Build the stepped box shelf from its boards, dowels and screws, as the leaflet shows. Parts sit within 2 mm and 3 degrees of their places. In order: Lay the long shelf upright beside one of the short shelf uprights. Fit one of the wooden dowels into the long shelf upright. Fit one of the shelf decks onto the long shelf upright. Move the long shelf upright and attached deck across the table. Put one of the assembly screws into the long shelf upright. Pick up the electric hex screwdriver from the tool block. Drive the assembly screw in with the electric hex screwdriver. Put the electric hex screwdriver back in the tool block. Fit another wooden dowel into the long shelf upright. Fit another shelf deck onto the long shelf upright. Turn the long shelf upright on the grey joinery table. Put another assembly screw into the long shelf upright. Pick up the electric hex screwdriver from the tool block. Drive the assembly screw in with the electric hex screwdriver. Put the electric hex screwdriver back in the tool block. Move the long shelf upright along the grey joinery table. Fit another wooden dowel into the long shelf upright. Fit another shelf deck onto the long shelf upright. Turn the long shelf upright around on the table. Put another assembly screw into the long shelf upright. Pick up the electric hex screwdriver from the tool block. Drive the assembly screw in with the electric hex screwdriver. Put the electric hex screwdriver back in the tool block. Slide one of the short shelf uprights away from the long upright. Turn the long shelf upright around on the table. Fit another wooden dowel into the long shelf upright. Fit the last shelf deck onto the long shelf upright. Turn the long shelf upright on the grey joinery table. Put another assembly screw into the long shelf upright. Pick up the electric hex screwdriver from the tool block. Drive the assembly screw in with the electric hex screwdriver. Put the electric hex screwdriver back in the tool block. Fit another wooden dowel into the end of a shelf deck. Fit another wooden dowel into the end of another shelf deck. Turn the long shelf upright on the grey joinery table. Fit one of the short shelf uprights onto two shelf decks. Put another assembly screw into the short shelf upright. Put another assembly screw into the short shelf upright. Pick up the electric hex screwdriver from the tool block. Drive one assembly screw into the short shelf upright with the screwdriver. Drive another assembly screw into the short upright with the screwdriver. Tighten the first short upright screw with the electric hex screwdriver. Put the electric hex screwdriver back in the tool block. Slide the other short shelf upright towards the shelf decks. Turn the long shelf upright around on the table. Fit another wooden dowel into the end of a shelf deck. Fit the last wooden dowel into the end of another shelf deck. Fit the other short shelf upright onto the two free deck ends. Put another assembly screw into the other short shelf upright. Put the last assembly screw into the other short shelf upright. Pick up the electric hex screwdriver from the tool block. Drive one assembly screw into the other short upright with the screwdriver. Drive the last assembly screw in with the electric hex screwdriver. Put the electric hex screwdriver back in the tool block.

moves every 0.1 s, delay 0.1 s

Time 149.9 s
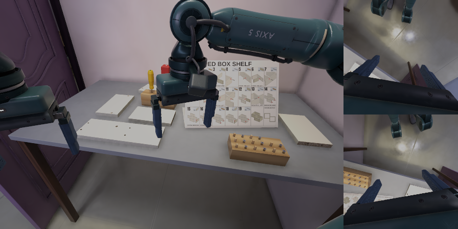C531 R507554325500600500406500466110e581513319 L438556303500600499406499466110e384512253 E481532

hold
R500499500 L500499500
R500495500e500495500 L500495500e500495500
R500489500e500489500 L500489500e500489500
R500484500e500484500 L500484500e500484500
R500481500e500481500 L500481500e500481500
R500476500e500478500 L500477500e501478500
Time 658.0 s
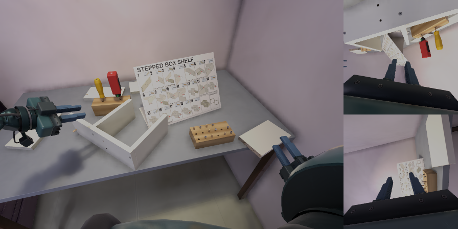C541 R592608337491492599501600508044e624541286 L425587353556545570441463571023e379564241 E478542

R509515493494507500500
R503505498
hold
hold
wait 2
R499499501
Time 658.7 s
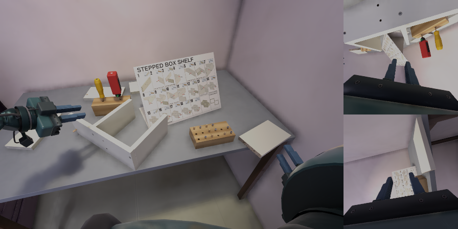C541 R596614334500499600500600501044e623544286 L425587353556545570441463571023e379564241 E478542

hold
hold
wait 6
R500514505
R501529510500501500500
R501542514
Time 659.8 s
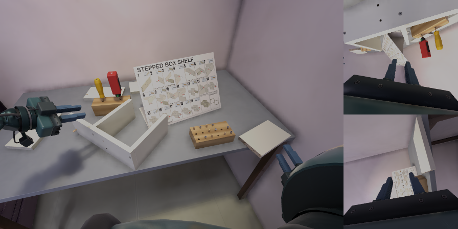C541 R596616335500499600501600501044e623546287 L425587353556545570440463571023e379564241 E478542

R501548516
R501545519499500501500
R501536521499501501500
R501521524
R501510525
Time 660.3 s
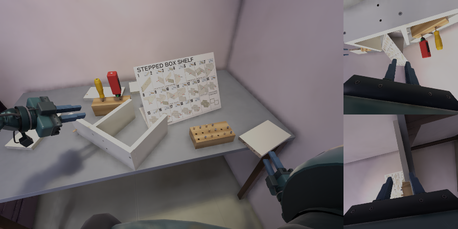C541 R596636344500499600500600501044e617566288 L425587353556545570441463571023e379564241 E478542

R501503525
R500500523
R500500519
R501500515
R500500508e498499505
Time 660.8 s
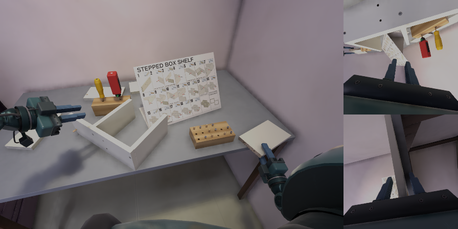C541 R596640358501499600499600501044e615568291 L425587353556545570441463571023e379564241 E478542

hold
hold
hold
R501500500
hold
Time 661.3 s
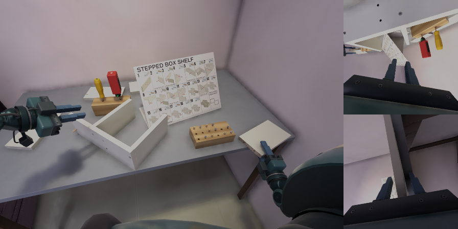C541 R596640360501500600499600500044e614568292 L425587353556545570441463571023e379564241 E478542

R500500500500500500460
R500500500500500500460
R500500500500500500460
hold
hold
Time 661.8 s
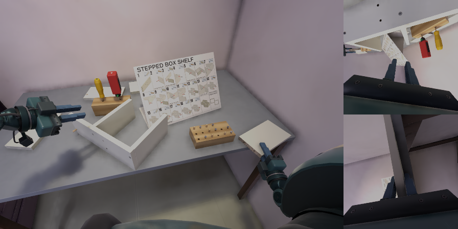C541 R596640360501500600499600500022e614568292 L425587353556545570441463571023e379564241 E478542

hold
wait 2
R503490501
R506478501
R511466503
R513462503
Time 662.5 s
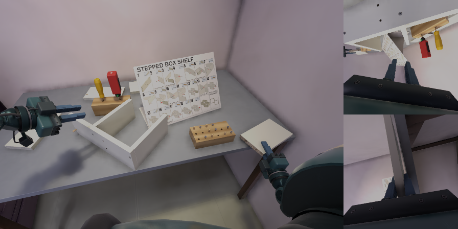C541 R598636360501501600499600499018e616563291 L425587353556545570441463571023e378564241 E478542

R513463504
R510470503
R506483502
R502494500
R500499500
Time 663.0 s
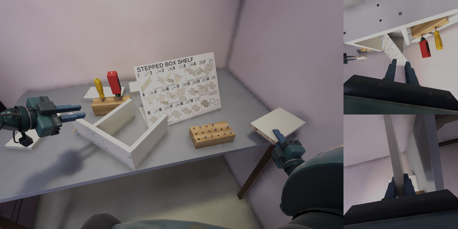C541 R603620361501500600499600500018e622549289 L425587353556545570441463571023e379564241 E478542

R500499500
R497498500502499500500 L500498499501501501527
R485491501506493503500 L503488495504505506500
R469484503510485506500 L506475490509510512500
R455476502513479508500 L507466485513515517500
R447471500516475510500 L507464482515519520500
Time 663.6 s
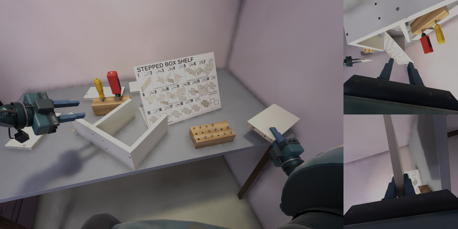C541 R597617362490493599494600507018e621550289 L426582351557545569450453573043e377562240 E478542

R445469498518473510500 L506465481516520522500
R446469495518472509500 L503469480517520523500
R447468491518472508500 L501474479516520523500
R449468487518472507500 L499477478516520522500
R451469485519472506500e489511513 L498481479516521522500
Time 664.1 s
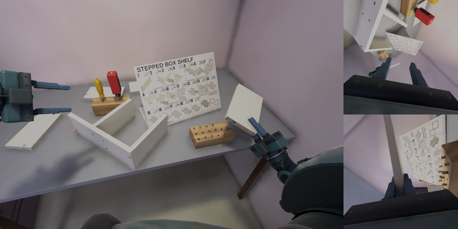C541 R568601360448460575468591527018e619555292 L428565340561551561502422563050e374555237 E478542

R453471482519472505500e487511516 L496484479516521522500
R455472480520473504500 L496489479516520522500
R457474478520473503500 L495492479517520522500
R459476477521473501500 L495495480517520522500
R461478477522474499500 L495498481516520523500
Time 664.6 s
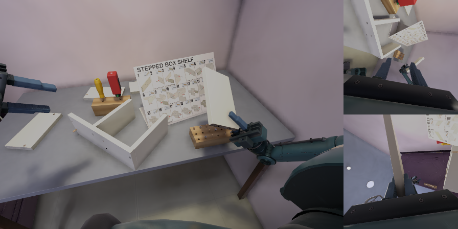C541 R545587351427438528447578534018e612561299 L427557330560558555550419531050e372551232 E478542

R463481476522475498500 L496501481516520523500
R464483476522476497500 L497503482516520522500
R466486477523476496500e478499523 L499507483516520522500
R468489478524477495500e476495525 L500509485517520523500
R469492480525479494500e476493524 L502511486517520523500
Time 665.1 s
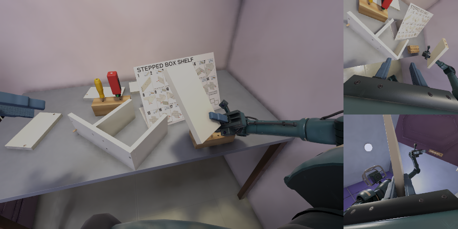C541 R523576336427446459432565534018e602563310 L425558319553567552584450479050e370549225 E478542

R469494481526480494500e476493521 L504512487516520522500
R470496484526482492500e475489522 L507514488516520522500
R471498487527484492500e475484521 L509515491515519521500
R472500490528485492500e473483520 L509514493512516517500
R471502493528486491500e471482519 L508510495509511513500
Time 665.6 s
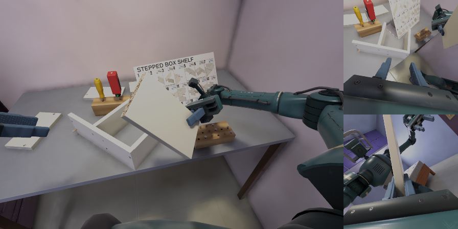C541 R507574327446489417428558539018e589557322 L428565312544571555579498439050e370550220 E478542

R470502497529489491500e471478518 L505506497505506507500
R470502501530491491500e471475516
R470502505530492492500e471474513 L500500500
R470502508530493492500e469474511
R468501511531495493500e470473509
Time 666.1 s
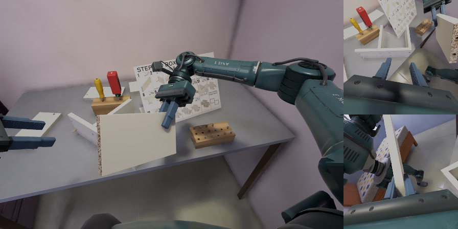C541 R491575325467547418428544554018e573544331 L430568311541572556571513431050e370550219 E478542

R466499514532496494500e471470505
R466497516532497495500e469468503
R464495519532499496500
R463493521532500497500
R464492521531500498500
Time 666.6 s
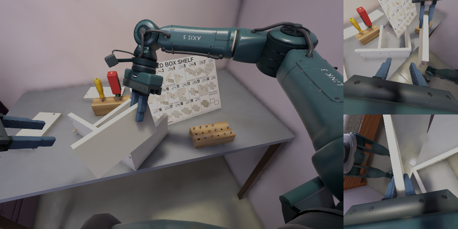C541 R472575333480590460428515568018e556528333 L430568311541572556572513431050e370550219 E478542

R470492518526501499500
R477493513519501500500
R488496507510500501500
hold
hold
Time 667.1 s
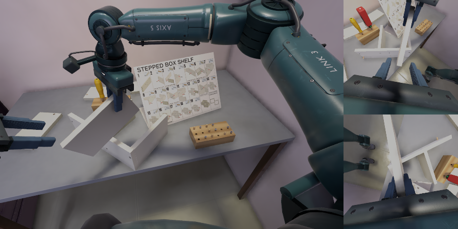C541 R458572341483599501429487569018e543517331 L430568311541572556572512431050e370550219 E478542

hold
R500499500
hold
R500499500499500501500
hold
hold
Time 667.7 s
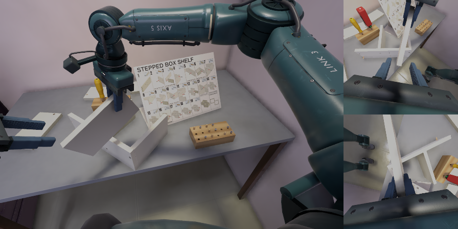C541 R458572341482598501429487569018e543518331 L430568311541572556572512431050e370550219 E478542

hold
hold
L505509506501500500500
L511518512
L513523516501500500500
L513524517501500501500
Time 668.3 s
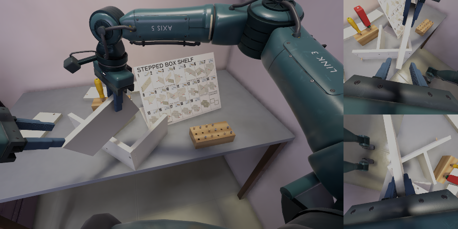C541 R458572341482598500429487569018e543518331 L433573314542571557571513431050e370552221 E478542

L513522515
L511518514501500500500
L509516512
L508513511
L505508506
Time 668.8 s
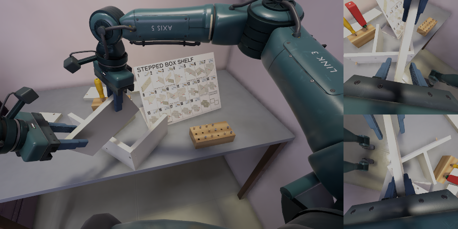C541 R458572341482598500429487569018e543518331 L439583322541571557571514431050e373559230 E478542

hold
hold
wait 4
L499499500
hold
hold
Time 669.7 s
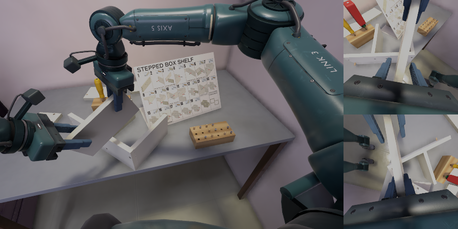C541 R458572341482598500429487569018e543518331 L439584323541571558571514431050e374561232 E478542

hold
L500500500500500500460
L500500500500500500460
L501500500500500500460
L501500500500500500460
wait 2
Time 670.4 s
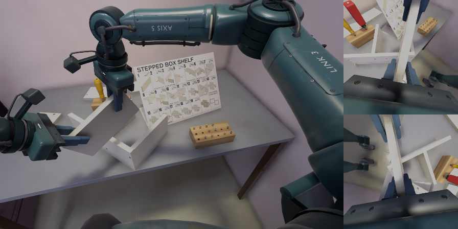C541 R458572341482598500429487569018e543518331 L439584323541571558571514431027e374561232 E478542

R500499500499501500500
hold
hold
hold
R500500499499501500527
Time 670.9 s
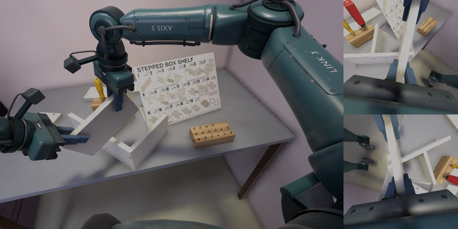C541 R458572341482598501428486568018e543518331 L439585323542571557571514431018e374561232 E478542

hold
L500499500
hold
hold
R500500500
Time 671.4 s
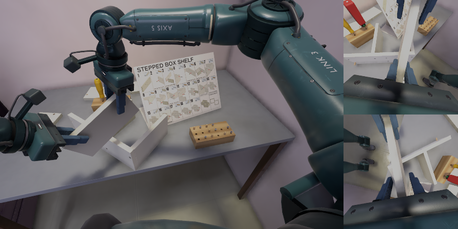C541 R458572341482598500429487569045e543518331 L439585323541571557571514431018e374561232 E478542

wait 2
R502494500
R504482500
R506468500
R507458500
R507458500
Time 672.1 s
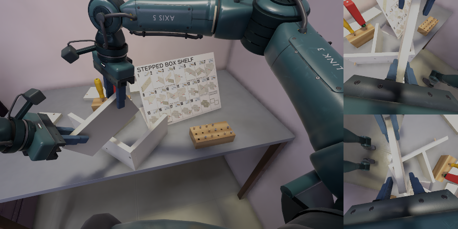C541 R459567341482598500429487569045e545515330 L439585323541571557571514431018e374561232 E478542

R506467500e502482494
R504480500
R502491500
hold
hold
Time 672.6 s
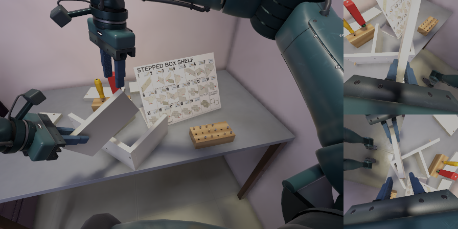C541 R462550341482598500429487569045e546508328 L439585323541571557571514431018e374561232 E478542

hold
hold
hold
R500501499
R500501498
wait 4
B500503500
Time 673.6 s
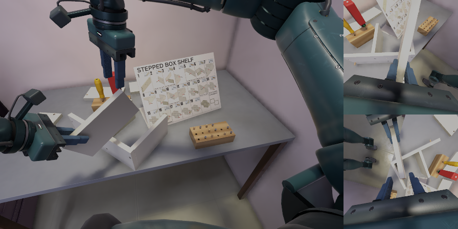C541 R462551341482598500429487569045e546508328 L439585323541571557571514431018e374561232 E478542

B501507500
B502510500
B502513500
B502516500
B502519500
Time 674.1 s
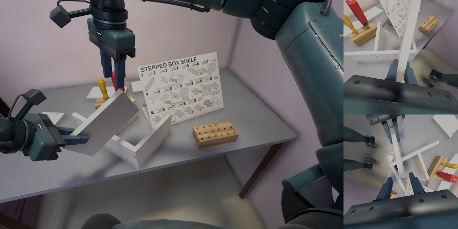C541 R462551341482598500429487569045e547508328 L439585323541571557571514431018e375561232 E478542

B503522500
B504525500
B504527500
B504529501
B504532501
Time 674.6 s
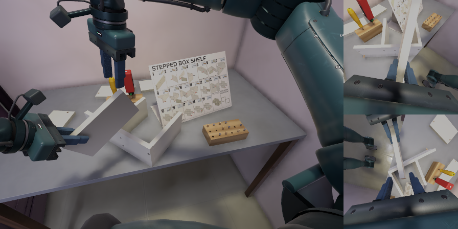C541 R462551341482598500429487569045e546508328 L439585323541571557571514431018e374561232 E478542

B505534500
B505535500
B505536500
B505538500
B505539500
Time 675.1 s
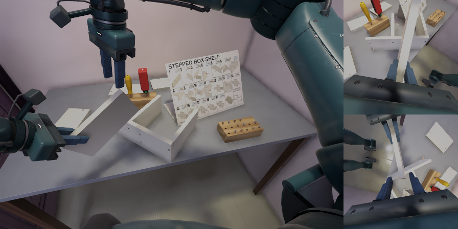C541 R462551341482598500429487569045e546508328 L439585323541571557571514431018e374561232 E478542

B506539500
B506539500
B506539500
B505539500
B505538500
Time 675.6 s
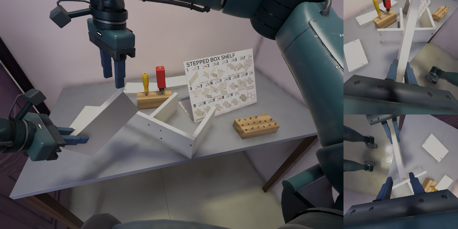C541 R462551341482598500429487569045e548508328 L439585323541571557571514431018e376561232 E478542

B505538500
B505537501
B505535501
B505533500
B504531500
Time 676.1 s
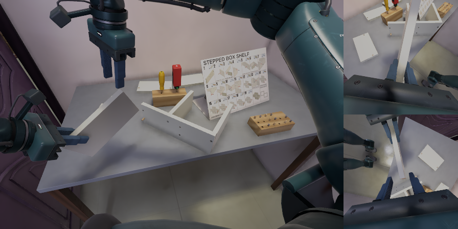C541 R462551341482598500429487569045e546508328 L439585323541571557571514431018e375561232 E478542

B504529500
B504527500
B504525500
B503522500
B502519500
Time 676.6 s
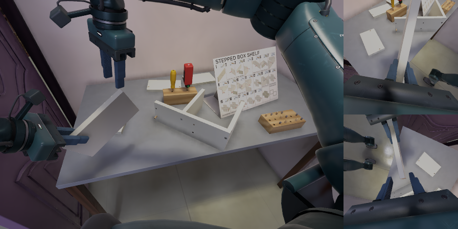C541 R462551341482598500429487569045e546508328 L439585323541571557571514431018e374561232 E478542

B502515500
B502512500
B501509500
B501506500
hold
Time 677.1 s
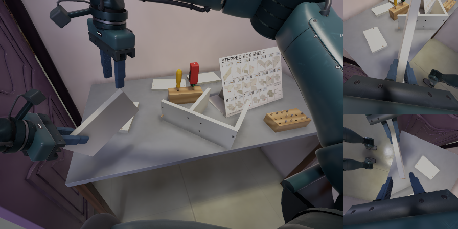C541 R462551341482598500429487569045e547508328 L439585323541571557571514431018e375561232 E478542

hold
hold
hold
hold
hold
hold
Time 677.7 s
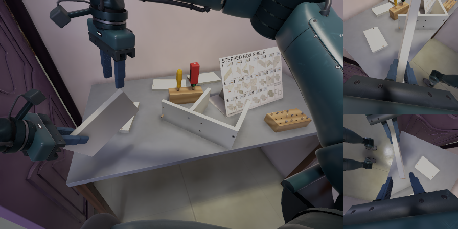C541 R462551341482598500429487569045e546508328 L439585323541571557571514431018e374561232 E478542

R508501510499508501495 L505506512497498501500
R516504521498517502500 L510513526492496503500
R525511532497524504500 L515522538486492505500
R528517539496529504500 L516528542482489506500
R528523541496530504500 L522531539482490506500
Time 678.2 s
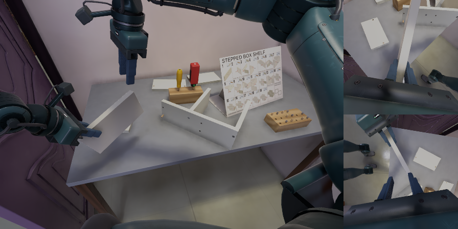C541 R470554351478598502451487586040e552510329 L444593335531582547577508436018e381562247 E478542

R526528542497530504500 L527532536485491505500
R525533541497528503500 L532532533489493504500
R523535539497526503500 L533529532492495503500
R521537538497525503500 L528523526495497502500
R519540537498524503500e503515503 L520515519498498501500
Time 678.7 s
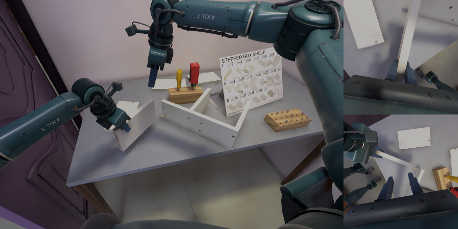C541 R483570374474596508502493600040e562519331 L459610354518594528584500446018e405563274 E478542

R518541535498522503500e501517503 L510507510500499500500
R516542534498521503500 L503501503
R516543533498520502500
R514542531499518502500
R511534525499514502500
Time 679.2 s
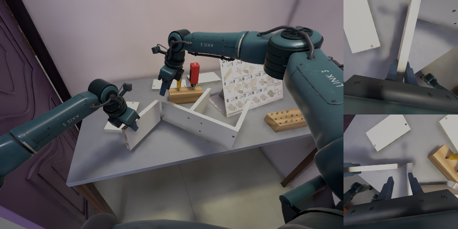C541 R492593393474596513542499591040e561530333 L463613358517595527585500447018e414563279 E478542

R508525518499510501500
R503512509500505500500
R500503503
hold
hold
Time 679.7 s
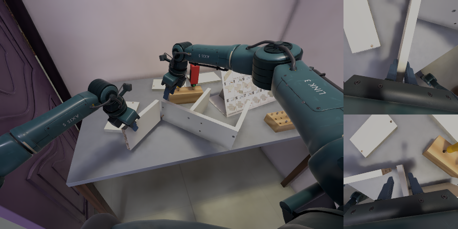C541 R495602400474595515553501585040e557537334 L463613358517595527585500447018e414563279 E478542

R500500499
hold
hold
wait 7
L500510500
L500521500
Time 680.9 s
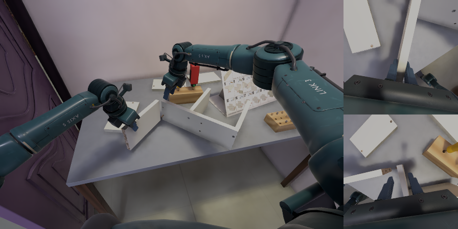C541 R495602399474595516553500585040e557537334 L463613358517595527585500447018e414563279 E478542

L500522499
L501516500
L500512500
L500510500
L499508498
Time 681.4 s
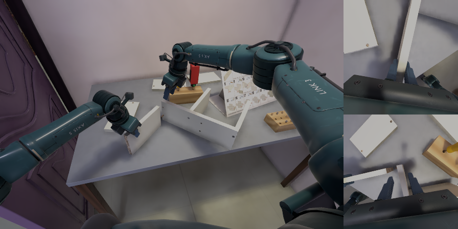C541 R495602399474595516553500585040e557537334 L463622358518594529585500447018e415567278 E478542

hold
hold
L498504499
L498500499499499500516
L499499499
